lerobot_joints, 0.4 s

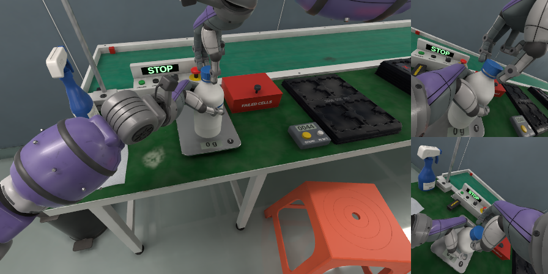R joints 144 42 -95 107 74 -74 60, 576 -106 224, 0 -1 -100, 99 14 0, 43, tips 15 18 125, 23 75 126, 6 76 125, -10 40 66. L joints 86 24 -60 104 33 -43 96, 576 -124 137, 3 -88 -48, -100 -2 -3, 50, tips 16 -13 124, 22 -75 125, 5 -80 125, -13 -83 121. Torso joints 297. Camera 198 -17 428, 67 -15 -73, -21 -98 0
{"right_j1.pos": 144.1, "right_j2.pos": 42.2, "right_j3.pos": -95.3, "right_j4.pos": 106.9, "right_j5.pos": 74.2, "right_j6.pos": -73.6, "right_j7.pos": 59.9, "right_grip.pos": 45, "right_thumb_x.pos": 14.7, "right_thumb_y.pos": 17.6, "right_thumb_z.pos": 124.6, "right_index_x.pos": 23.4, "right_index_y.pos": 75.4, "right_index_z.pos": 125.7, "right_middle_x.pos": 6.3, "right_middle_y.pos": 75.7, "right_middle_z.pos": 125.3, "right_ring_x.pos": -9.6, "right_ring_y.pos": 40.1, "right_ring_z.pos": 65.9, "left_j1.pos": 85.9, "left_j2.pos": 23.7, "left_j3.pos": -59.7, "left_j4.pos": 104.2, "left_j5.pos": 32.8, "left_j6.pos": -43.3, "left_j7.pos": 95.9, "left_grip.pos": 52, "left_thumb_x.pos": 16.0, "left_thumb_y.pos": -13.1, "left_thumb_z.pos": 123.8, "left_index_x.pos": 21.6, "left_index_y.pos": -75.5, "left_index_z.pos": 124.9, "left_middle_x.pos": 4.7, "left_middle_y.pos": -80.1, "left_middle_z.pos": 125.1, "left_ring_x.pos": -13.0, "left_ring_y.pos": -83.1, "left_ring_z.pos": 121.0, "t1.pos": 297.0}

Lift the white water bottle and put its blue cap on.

{"right_j1.pos": 140.8, "right_j2.pos": 45.8, "right_j3.pos": -91.9, "right_j4.pos": 103.1, "right_j5.pos": 84.5, "right_j6.pos": -64.9, "right_j7.pos": 31.8, "right_grip.pos": 44, "right_thumb_x.pos": 14.8, "right_thumb_y.pos": 17.5, "right_thumb_z.pos": 124.6, "right_index_x.pos": 23.3, "right_index_y.pos": 75.4, "right_index_z.pos": 125.7, "right_middle_x.pos": 6.2, "right_middle_y.pos": 75.4, "right_middle_z.pos": 125.3, "right_ring_x.pos": -9.6, "right_ring_y.pos": 40.1, "right_ring_z.pos": 66.0, "left_j1.pos": 91.0, "left_j2.pos": 26.5, "left_j3.pos": -63.9, "left_j4.pos": 100.2, "left_j5.pos": 48.2, "left_j6.pos": -35.7, "left_j7.pos": 84.8, "left_grip.pos": 36, "left_thumb_x.pos": 19.1, "left_thumb_y.pos": -52.2, "left_thumb_z.pos": 113.7, "left_index_x.pos": 21.2, "left_index_y.pos": -52.9, "left_index_z.pos": 119.8, "left_middle_x.pos": 4.2, "left_middle_y.pos": -67.0, "left_middle_z.pos": 122.3, "left_ring_x.pos": -11.9, "left_ring_y.pos": -76.3, "left_ring_z.pos": 120.7, "t1.pos": 297.0}
